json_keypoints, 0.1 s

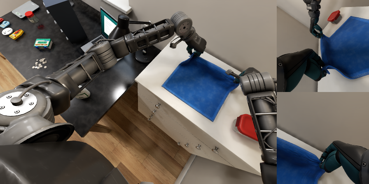R 745 -109 281, 20 -3 -98, 98 -7 20, 0, tips 16 41 123, 21 58 126, 5 55 124, -13 52 122. L 716 150 283, 33 6 -94, -38 92 -7, 1, tips 16 -42 122, 21 -59 125, 4 -56 124, -13 -53 121. Base. Head 47 69. Camera 198 41 807, 25 26 -93, 73 -69 0
{"right": {"points": [720.6, -105.5, 398.5, 734.7, -108.4, 278.9, 754.5, -109.8, 283.0], "thumb": [16.2, 41.5, 122.8], "index": [21.4, 58.1, 125.6], "middle": [4.6, 55.5, 124.5], "ring": [-12.8, 52.0, 122.1]}, "left": {"points": [676.2, 142.1, 396.0, 711.8, 159.4, 282.2, 719.8, 139.8, 283.7], "thumb": [16.0, -41.7, 122.1], "index": [21.0, -59.4, 125.2], "middle": [4.0, -56.4, 124.3], "ring": [-12.7, -52.9, 120.9]}, "base": [0.0, 0.0, 0.000], "head": [0.816, 1.202]}

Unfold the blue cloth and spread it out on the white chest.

{"right": {"points": [691.5, -113.5, 421.4, 700.2, -116.3, 301.3, 719.9, -114.8, 304.4], "thumb": [16.2, 50.3, 119.8], "index": [20.6, 49.2, 122.5], "middle": [4.7, 53.1, 123.3], "ring": [-12.8, 52.4, 122.0]}, "left": {"points": [648.3, 139.4, 418.2, 674.5, 155.9, 301.9, 684.1, 138.4, 303.3], "thumb": [16.0, -48.5, 119.5], "index": [20.4, -50.6, 122.1], "middle": [4.5, -54.4, 124.0], "ring": [-12.7, -52.7, 120.8]}, "head": [0.814, 1.201]}
